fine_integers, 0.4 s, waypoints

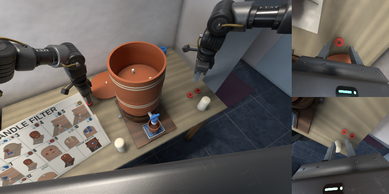R 540 -311 192, 0 0 -100, 91 -41 0, 30. L 577 265 57, -7 11 -99, 82 57 1, 56. Base. Head -7 57. Camera 119 -9 717, 54 -7 -84, -13 -99 0
53953,-31074,19249,26402,16996,-1,3037,57746,26473,5698,-13989,-26833,-1041,5640,0,0,0,-1308,10000

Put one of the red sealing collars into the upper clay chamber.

53966,-31078,19232,26403,16997,-3,3037,57476,26416,1468,-14007,-26814,-906,5640,1,0,-3,-1303,10000
